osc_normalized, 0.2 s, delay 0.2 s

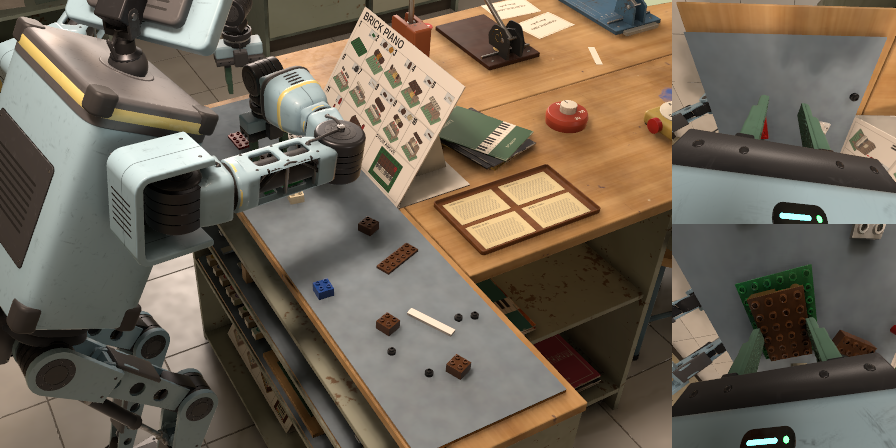R 443 49 854, 2 0 -100, 99 -12 2, 57. L 520 290 896, 0 0 -100, 93 -36 0, 39. Base. Camera -414 -1357 1993, 46 62 -63, 80 -60 0

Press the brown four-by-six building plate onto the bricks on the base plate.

[0.000, 0.000, 0.003, 0.000, 0.000, 0.000, -0.30, 0.000, 0.000, 0.000, 0.000, 0.000, 0.000, 0.28, 0.000, 0.000, 0.000]
